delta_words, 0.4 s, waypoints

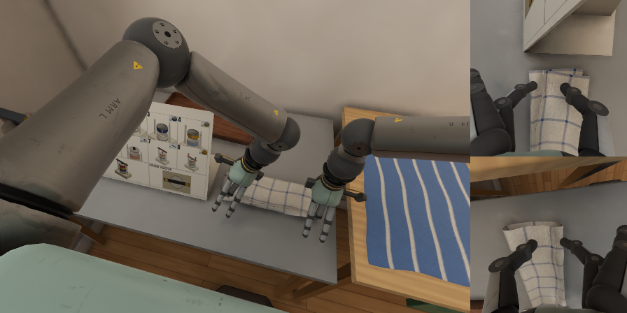R 248 637 292, 0 100 0, -28 0 -96, 37, tips 0 -28 145, 23 102 129, 0 27 147, -23 101 131. L -16 634 367, -39 92 10, 28 1 96, 37, tips 0 29 145, 23 -103 129, 0 -26 147, -23 -103 129. Base. Camera 685, 0 80 60, 100 0 0

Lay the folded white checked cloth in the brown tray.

R left 2 up 2 away 4 cw 9 open 5t500497500i500500500m500504500r500502498 L right 2 up 2 away 2 tipaway 3 ccw 9 tipright 2 open 4t500503500i500501500m500497500r500500500 B500500500
